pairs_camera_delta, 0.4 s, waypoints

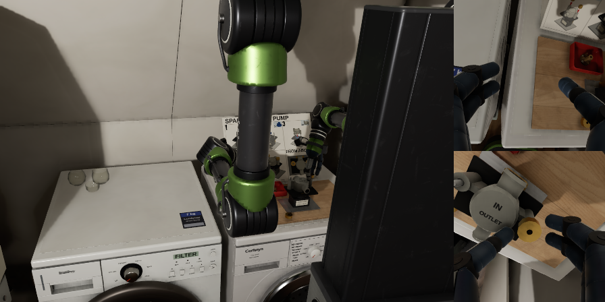R 327 88 1422, 0 89 45, 56 -38 74, 35, tips 0 -27 146, 12 26 147, -12 26 146. L 11 80 1296, -6 41 91, 95 -26 18, 67, tips 0 43 146, 12 -41 146, -12 -42 147. Base. Camera 772, 3 -92 -40

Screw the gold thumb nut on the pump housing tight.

R: position x=+2 y=-2 z=+1 rotation rx=+1.1 ry=-56.1 rz=-25.1 grip=+1 thumb thumb_x=+0 thumb_y=+0 thumb_z=+0 index index_x=+0 index_y=+0 index_z=+0 middle middle_x=+0 middle_y=+0 middle_z=+0 | L: position x=+0 y=+0 z=+0 grip=+1 index index_x=+0 index_y=-1 index_z=+0 middle middle_x=+0 middle_y=-1 middle_z=+0 | base forward=+0 left=+0 turn_left=+0.0
